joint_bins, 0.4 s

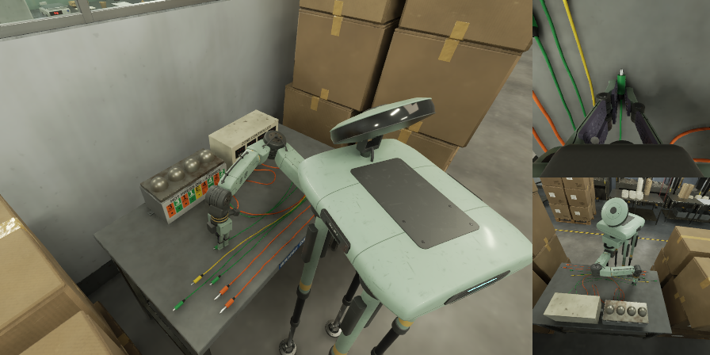R joints -12 103 -84 121 103 -85 23, 337 405 19, -2 5 -100, 94 34 0, 11. Torso joints 583. Base. Camera -331 499 952, 69 -28 -67, -36 -93 3

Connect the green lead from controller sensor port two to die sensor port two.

136 143 149 121 150 116 144 0 128 128 128 128
